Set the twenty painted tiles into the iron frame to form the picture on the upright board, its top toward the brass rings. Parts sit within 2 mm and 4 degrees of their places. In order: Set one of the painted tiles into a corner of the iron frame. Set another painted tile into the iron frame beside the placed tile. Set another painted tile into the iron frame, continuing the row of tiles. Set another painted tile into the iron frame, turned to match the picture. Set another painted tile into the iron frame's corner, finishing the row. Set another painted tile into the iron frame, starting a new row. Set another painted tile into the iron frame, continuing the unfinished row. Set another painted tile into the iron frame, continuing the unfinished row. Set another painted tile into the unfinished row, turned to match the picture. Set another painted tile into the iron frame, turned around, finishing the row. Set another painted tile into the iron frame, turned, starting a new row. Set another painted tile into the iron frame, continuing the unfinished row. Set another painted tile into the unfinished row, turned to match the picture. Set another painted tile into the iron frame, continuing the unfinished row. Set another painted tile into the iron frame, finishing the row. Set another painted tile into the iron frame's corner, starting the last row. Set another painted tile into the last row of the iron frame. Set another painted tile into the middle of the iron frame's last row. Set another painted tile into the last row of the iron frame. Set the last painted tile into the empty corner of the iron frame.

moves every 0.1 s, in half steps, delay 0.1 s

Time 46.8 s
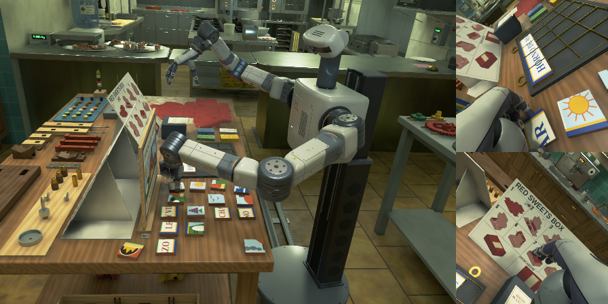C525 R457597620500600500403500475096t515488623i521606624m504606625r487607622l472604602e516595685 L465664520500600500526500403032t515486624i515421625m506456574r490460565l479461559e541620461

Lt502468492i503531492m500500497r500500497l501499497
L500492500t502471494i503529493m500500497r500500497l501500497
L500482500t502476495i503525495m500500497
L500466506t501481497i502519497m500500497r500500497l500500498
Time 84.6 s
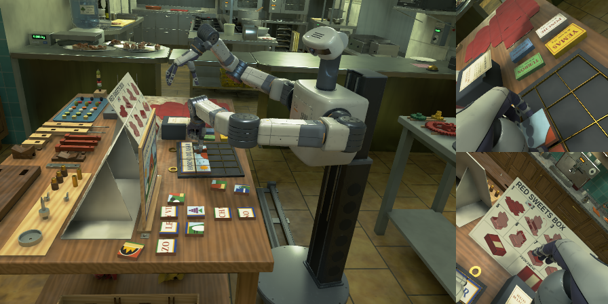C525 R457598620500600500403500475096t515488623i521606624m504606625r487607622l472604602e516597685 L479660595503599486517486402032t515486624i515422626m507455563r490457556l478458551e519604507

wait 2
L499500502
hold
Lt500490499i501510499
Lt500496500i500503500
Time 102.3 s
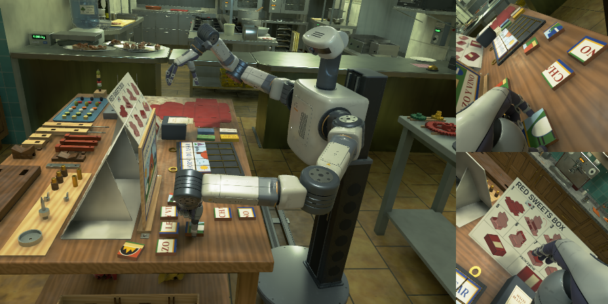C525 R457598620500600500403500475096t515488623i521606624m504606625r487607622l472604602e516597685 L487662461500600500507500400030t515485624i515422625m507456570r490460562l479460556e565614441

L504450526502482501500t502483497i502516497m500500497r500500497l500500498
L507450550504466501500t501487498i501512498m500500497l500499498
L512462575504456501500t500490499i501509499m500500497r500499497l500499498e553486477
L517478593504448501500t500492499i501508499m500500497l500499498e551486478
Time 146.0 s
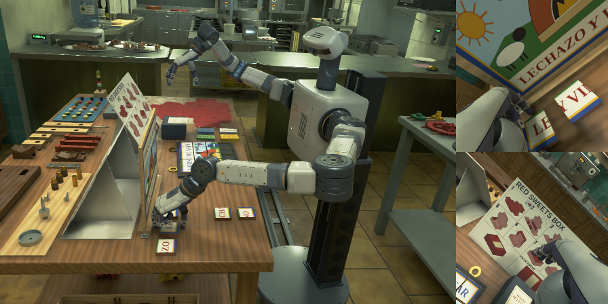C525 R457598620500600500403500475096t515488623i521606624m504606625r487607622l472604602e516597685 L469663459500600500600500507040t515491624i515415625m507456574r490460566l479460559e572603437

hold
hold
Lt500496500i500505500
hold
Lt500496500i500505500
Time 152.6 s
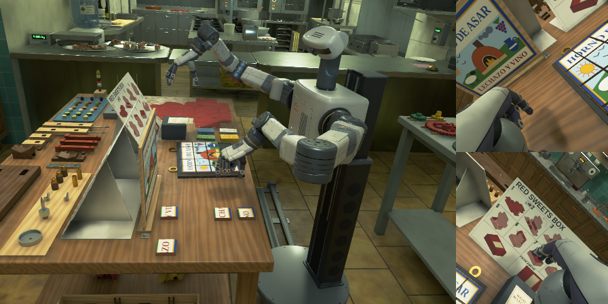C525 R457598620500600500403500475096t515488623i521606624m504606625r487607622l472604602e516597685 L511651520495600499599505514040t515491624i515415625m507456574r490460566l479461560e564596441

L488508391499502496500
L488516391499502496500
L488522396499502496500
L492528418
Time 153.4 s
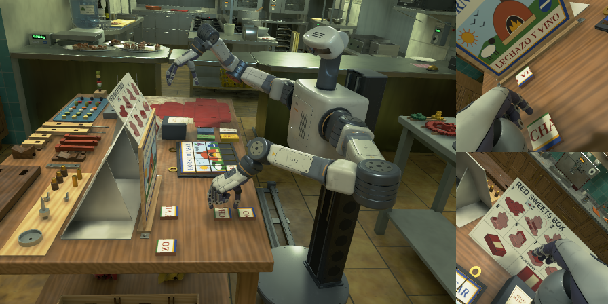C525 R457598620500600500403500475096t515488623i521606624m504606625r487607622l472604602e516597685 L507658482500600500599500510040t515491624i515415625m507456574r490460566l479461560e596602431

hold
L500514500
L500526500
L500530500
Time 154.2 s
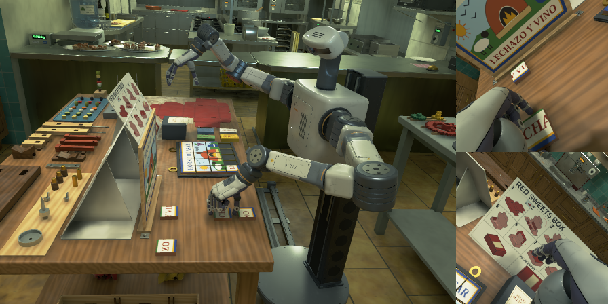C525 R457598620500600500403500475096t515488623i521606624m504606625r487607622l472604602e516597685 L507664482500600500599500510040t515491624i515415625m507456574r490460566l479461560e595604431

Lt500495500i500505500
hold
Li500505500
Lt500496500i500504500
Lt500501500i500501500
Lt501487498i501514498m500500498r500500499l500500499
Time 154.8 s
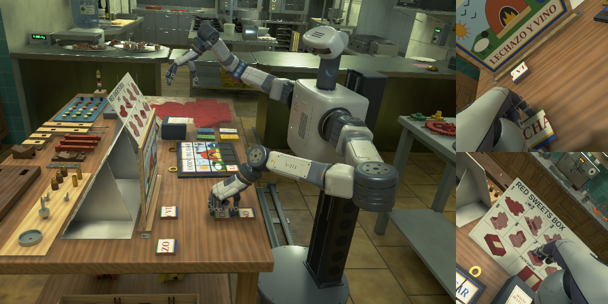C525 R457598620500600500403500475096t515488623i521606624m504606625r487607622l472604602e516597685 L507663482500600500599500511033t515487624i515421625m507456574r490460566l478461559e595604431

Lt502472495i503528494m500500497r500500497l501500497
Lt503462490i504536489m500500497
L500494500t503467492i504532491m500500497r500500497
L499484502t502470493i503529492m500500497r500500497l501500498
L500468508t502475495i503525495m500500497l501500498e495482503
L500452519t501480496i501520496m500500497r500500497l500500498
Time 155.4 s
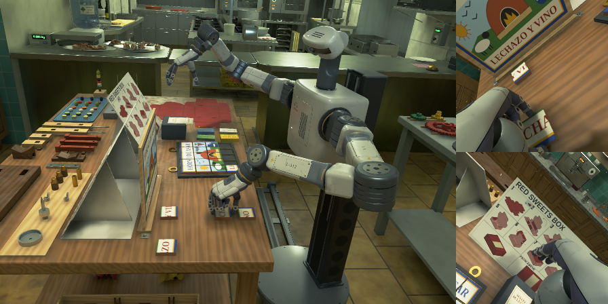C525 R457598620500600500403500475096t515488623i521606624m504606625r487607622l472604602e516597685 L507662482500600500599500511030t515485624i516422625m507456570r490460562l479461556e595604431

L503448543499498502500t501485498i502515498m500500497r500500497l500500498
L505458571499498502500t500489499i501512499m500500497l500500498
L505470592499498504500t500492499i501509499m500500497r500499498l500499498
L505484604499498504500i501508499
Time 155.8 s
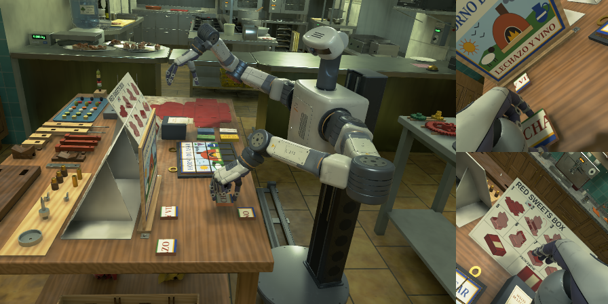C525 R458598620500600500403500475096t515488623i521606624m504606625r487607622l472604602e516597685 L508653491499600500599501512032t515486624i515422625m507456566r490460559l479461554e590599432

L507496613t501491499i501509499m500499498
L508500616499498502500t501488499i501512499r499499499l500499499e378482548
L508500616501498504500t501483497i501517497e375482566
L507500613t501482497i501518497l500499499e380482578
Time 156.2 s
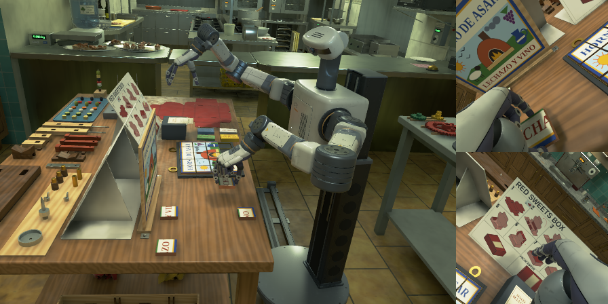C525 R457598620500600500403500475096t515488623i521606624m504606625r487607622l472604602e516597685 L509651513496600499599504513032t515486624i515422626m507455563r490459558l479460552e568596439

L507500611499498504500i501517497r500499499
L507500613499498504500t501484498i502515498
L509502614t501486498i502514498r500499499
L508504616501500503500t501487498i502513498r500499499e410500623
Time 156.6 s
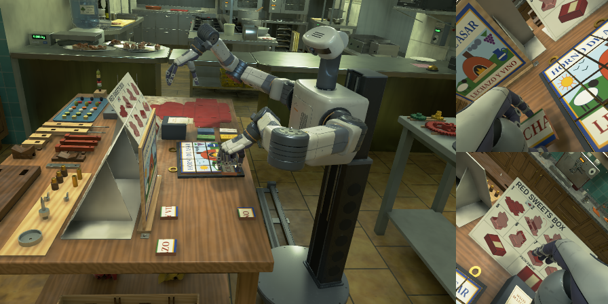C525 R457598620500600500403500475096t515488623i521606624m504606625r487607622l472604602e516597685 L510651536493600499599507514032t515486624i514422625m507455563r490458557l478459551e543594458

L507508613499498504500e420500628
L509514614499498504500m500500499e432508632
L508518597501498504500t501486498e453512611
L506520569e471514579
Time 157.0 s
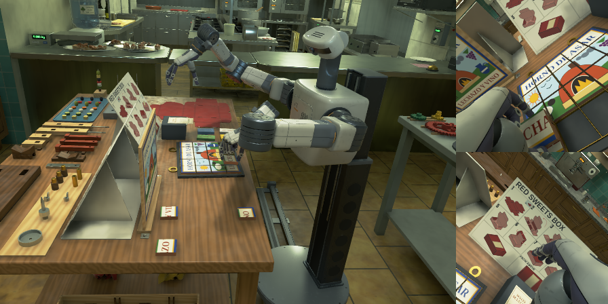C525 R457598620500600500403500475096t515488623i521606624m504606625r487607622l472604602e516597685 L512653560491600498598509515032t515486624i515422625m507455563r490458556l478459551e526595484

L503516539t501484498i501514498r500499500
hold
hold
hold
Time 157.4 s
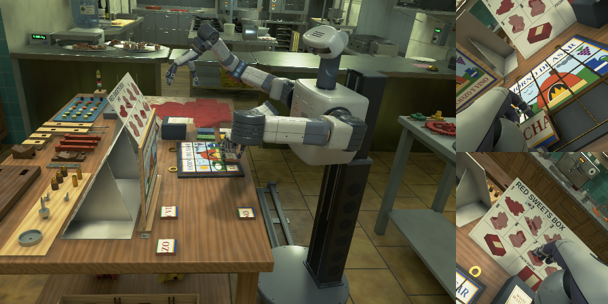C525 R457598620500600500403500475096t515488623i521606624m504606625r487607622l472604602e516597685 L513656570490599498598510516032t515486624i515422625m507455562r490457556l478459551e522597495

L500500500t501485498
L500504500
L500512500499502502500
L501518498
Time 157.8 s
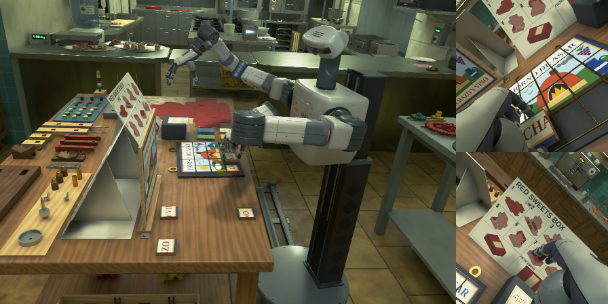C525 R457598620500600500403500475096t515488623i521606624m504606625r487607622l472604602e516597685 L513656570490599499598510516032t515486624i515422625m507455562r490457556l478459551e522597495

L503520499501500503500
L500518500
L499512502t501486498i502513498
L500506500
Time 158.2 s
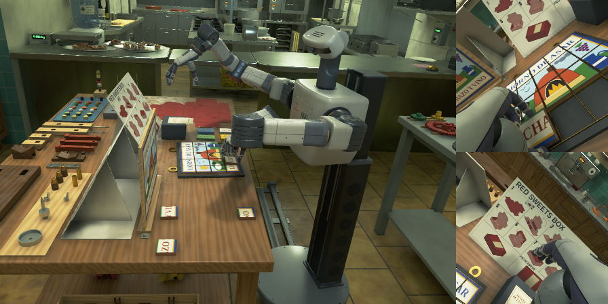C525 R457598620500600500403500475096t515488623i521606624m504606625r487607622l472604602e516597685 L513660570488599499598512516032t515486624i515422625m507455562r490457556l478459551e522599495

hold
Lt501485498i501515498
Lt501484498
Lt501483498i501516497
L500502500t500492499i500508499
Lt500501500i501500500
Lt500502500i500498500
Lt500504500i501496500
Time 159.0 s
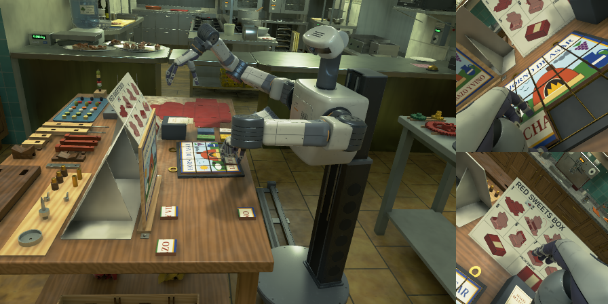C525 R457598620500600500403500475096t515488623i521606624m504606625r487607622l472604602e516597685 L513661570488599499598512516033t515486624i515421625m507455562r490457556l478459551e522600496

Lt500506500i500495500m500501503r500501502l500501501
Lt500506500i500495500m500502507r500500504l500501504
Lt500506500i499497500m500502507r500501504l500501503
Li499500500m500501507r500503504l501501505
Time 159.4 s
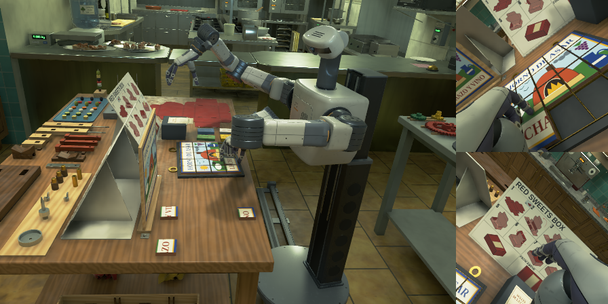C525 R457598620500600500403500475096t515488623i521606624m504606625r487607622l472604602e516597685 L513661570488599499598512516038t515489624i516416625m507456565r490458558l478459553e522600495

L500496500t501504500m500499505r500503504l501501504
L500484500m500499504r500501504l501501504
L498472493t500500501r500499503l500500502
L495464482t500498500r500500502l500500502
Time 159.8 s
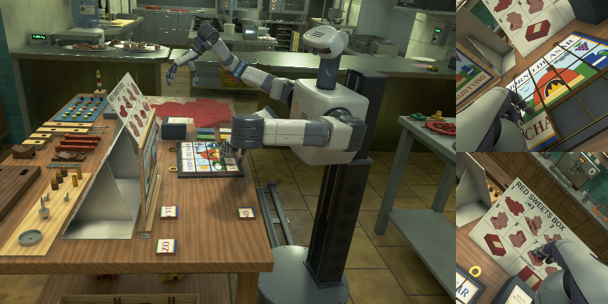C525 R457598620500600500403500475096t515488623i521606624m504606625r487607622l472604602e516597685 L513659570488599499598512516042t515494624i515416625m507457573r490460563l479461558e522599495

L487464460499502497500r500500502l500500501
L477470432t500498500e532472418
L470478409e547476395
L467488398501502498500e561488385
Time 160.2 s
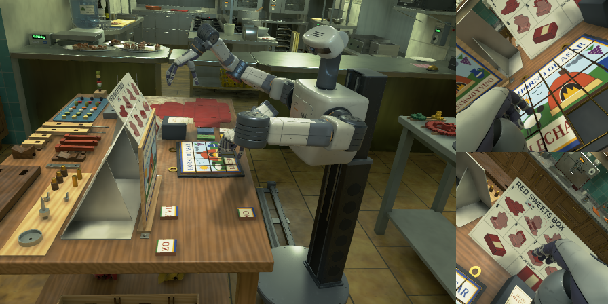C525 R457598620500600500403500475096t515488623i521606624m504606625r487607622l472604602e516597685 L510653562489599499598511515041t515492624i515416625m507456574r490460566l479461560e525595485

L464496393501502496500e573502380
L463498390e581502387
L465498391501500498500e585504401
L465498391501502498500e589504415
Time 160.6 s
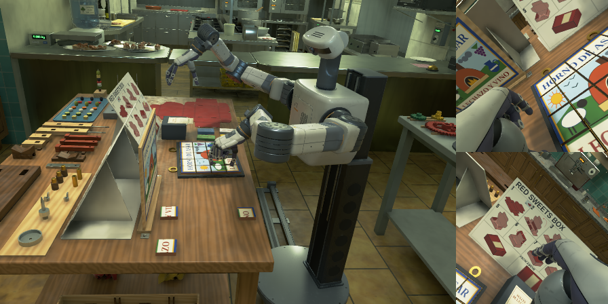C525 R457598620500600500403500475096t515488623i521606624m504606625r487607622l472604602e516597685 L503651540491600499599509514040t515491625i515416625m507456574r490460566l479461560e540594461

L463500390499502497500
L462500392499502497500
L463500390501500498500
L465500391501500496500
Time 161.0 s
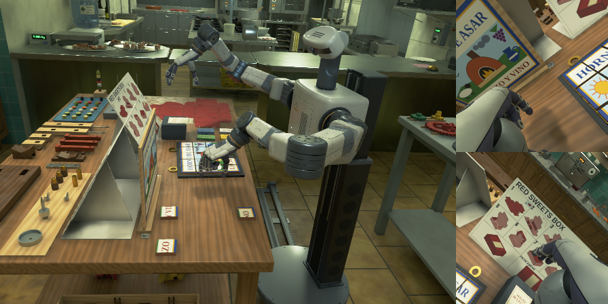C525 R457598620500600500403500475096t515488623i521606624m504606625r487607622l472604602e516597685 L495651518493600499599507512040t515491625i515416625m507456574r490460566l479461560e558595445

L465500391e569502465
L464500393501502498500
L463498390
L463498390499502497500
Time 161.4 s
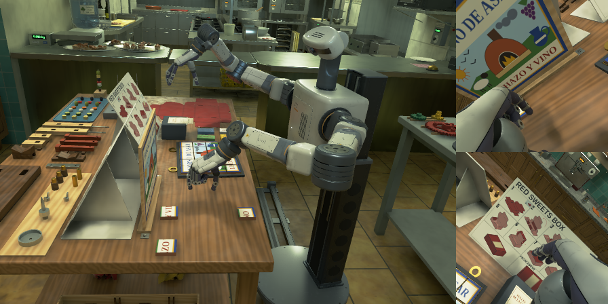C525 R458598620500600500403500475096t515488623i521606624m504606625r487607622l472604602e516597685 L488651495495600500599505512040t515491625i515416625m507456574r490460566l479461560e572596437

L463500390
L463500390501500498500
L465502391501500498500e516500495
L464506393499502497500e507498498
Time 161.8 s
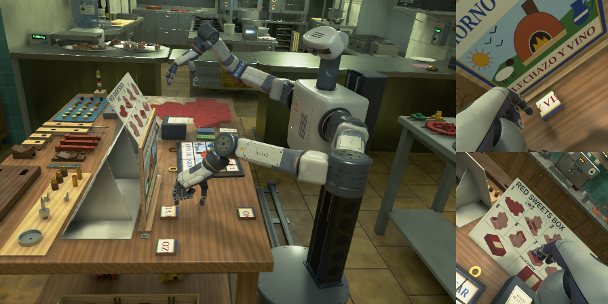C525 R457598620500600500403500475096t515488623i521606624m504606625r487607622l472604602e516597685 L480651472497600500599503511040t515491625i515416625m507456574r490460566l479461560e579598435

L463512390499502497500
L463518390
L468524406501500498500
L478530435
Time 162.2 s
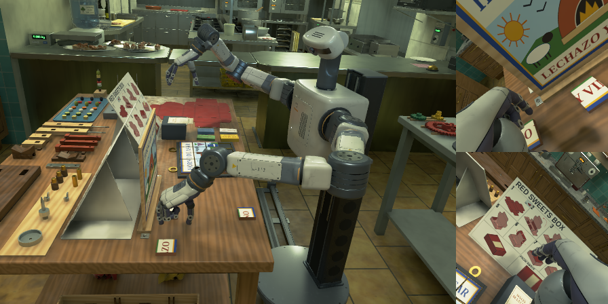C525 R457598620500600500403500475096t515488623i521606624m504606625r487607622l472604602e516597685 L473653449499600500600501510040t515491625i515416625m507456574r490460566l479461560e578599435

L488526463498502499500
L497512484
L499502497
hold
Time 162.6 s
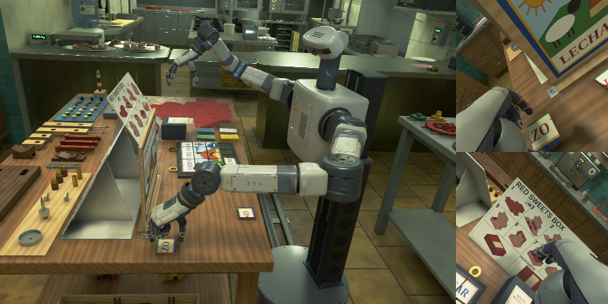C525 R457598620500600500403500475096t515488623i521606624m504606625r487607622l472604602e516597685 L470658440500600500600500509040t515491625i515416625m507456574r490460566l479461560e576602436

hold
L499514502500498500500
L499526502
L500530500
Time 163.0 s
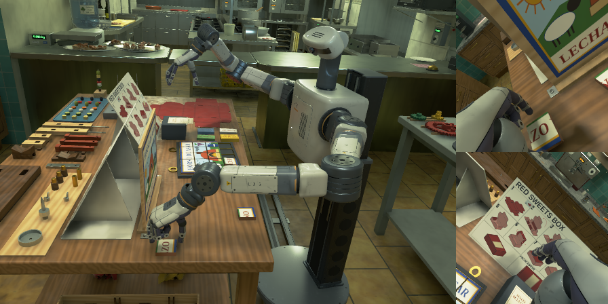C525 R457598620500600500403500475096t515488623i521606624m504606625r487607622l472604602e516597685 L470659440500600500600500509040t515491625i515416625m507456574r490460566l479461560e576602436

L500526500
L500514500
hold
hold
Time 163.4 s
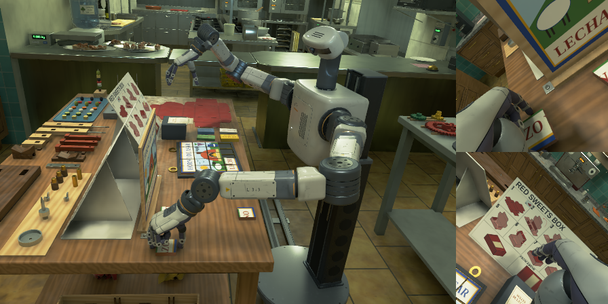C525 R457598620500600500403500475096t515488623i521606624m504606625r487607622l472604602e516597685 L470664440500600500600500510040t515491625i515416625m507456574r490460566l479461560e575604436

Lt500496500i500505500
hold
Li500505500
Lt500497500i500504500
Lt500497500i500501500
Lt500501500i500501500
Lt501487498i502515498m500500499r500500499l500500499
Lt502472494i504529493m500500497r500500497l500500497
Lt503463490i505536489l501500497
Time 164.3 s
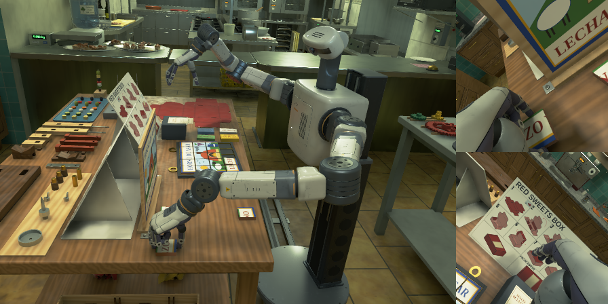C525 R457598620500600500403500475096t515488623i521606624m504606625r487607622l472604602e516597685 L470663440500600500600500510033t515487625i515422626m507456574r490460566l479461560e575604436

L500490500t502469492i503531491m500500497r500500497
L501476503t502472494i502529492m500500497r500500497l501499498e500486500
L502458513t502476495i500525494m500500497l501500498e509480499
L508448530t502482497i501519496m500500497r500500497l500500498e511480497
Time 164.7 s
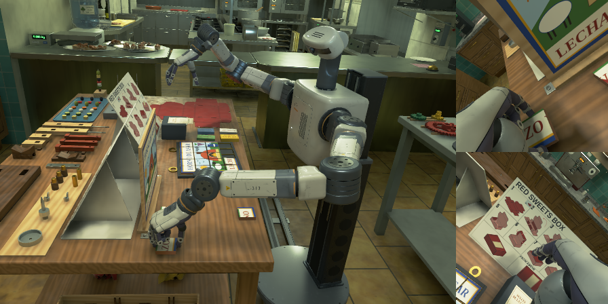C525 R457598620500600500403500475096t515488623i521606624m504606625r487607622l472604602e516597685 L470662440500600500600500510031t515485624i516423625m507456570r490460562l479461556e576603436

L514450555499500502500t502486499i501514498m500500497r500500497l500500498e516478497
L523462580t501490499i501511499m500500497l500500498
L528478599499498502500t501492499i501508499m500500497r500499497l500499498
L529488608501498503500t500493499i500507499m500499498r499499499
